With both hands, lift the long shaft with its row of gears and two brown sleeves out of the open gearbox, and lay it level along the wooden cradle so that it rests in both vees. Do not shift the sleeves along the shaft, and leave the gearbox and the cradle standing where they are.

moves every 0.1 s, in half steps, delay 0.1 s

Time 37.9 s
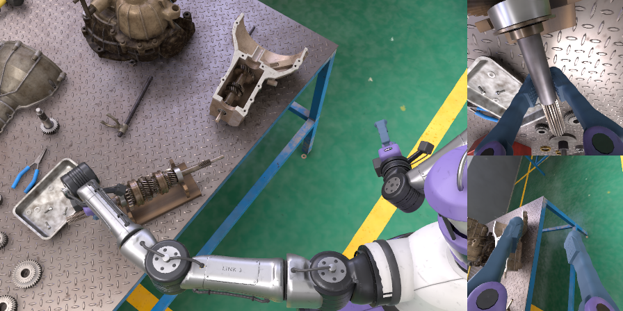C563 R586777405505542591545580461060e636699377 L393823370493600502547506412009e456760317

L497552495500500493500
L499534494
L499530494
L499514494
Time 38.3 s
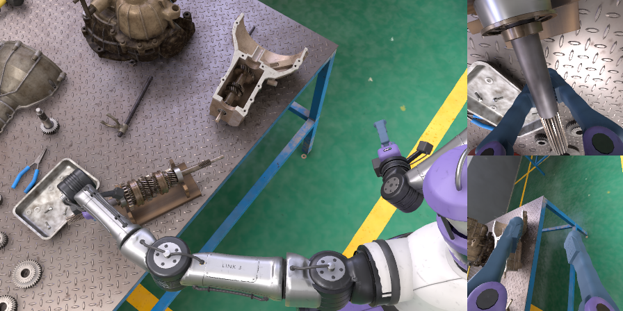C563 R585777405505542591545580460060e636699377 L393828370496600504547505412000e457761318

L502506499
hold
hold
hold
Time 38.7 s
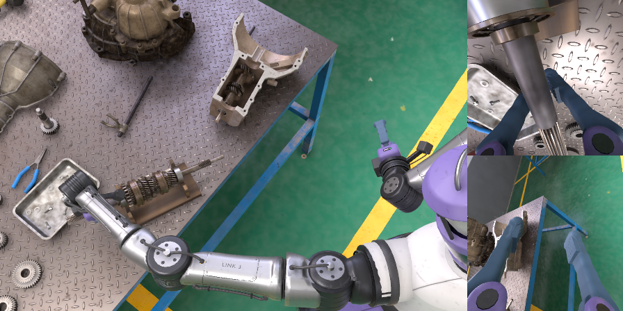C563 R585777405505542591545580460060e636699377 L393830370496600503547504412000e457762319

L502500499
hold
hold
L500500500500500500540
L500500500500500500540
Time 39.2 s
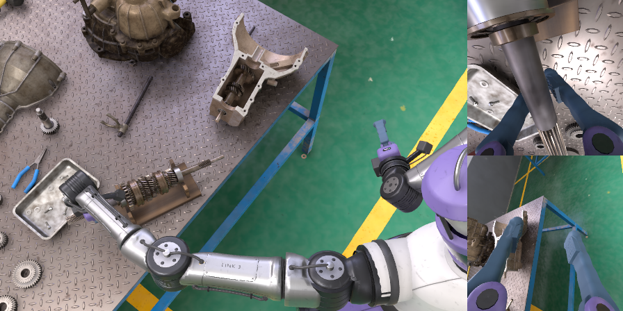C563 R585777405505542591545580460060e636699377 L393830370496600503547504412000e457762318

L500500500500500500540
L500500500500500500540
L500500500500500500526
hold
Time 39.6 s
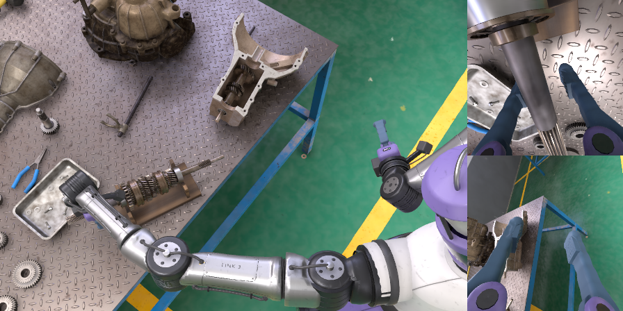C563 R585777405505542591545580460060e636699377 L393830370496600503547504412042e457762318

L500498500
L500488500498500504500
L501476502494500509500
L503468501493498511500
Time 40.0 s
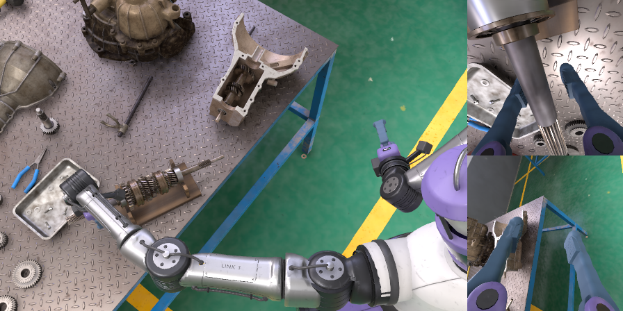C563 R585777405505542591545580460060e636699377 L393828370493600500547504412042e457761317

L503466501493498511500
L501470502495500510500
L500476500495500508500
L500486500496500505500
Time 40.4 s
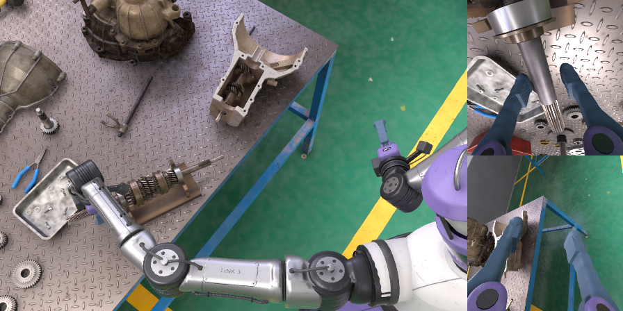C563 R585777405505542591545580460060e636699377 L394821370485599496547503412042e456759314

hold
hold
L500502500500500500460
L500500500500500500460
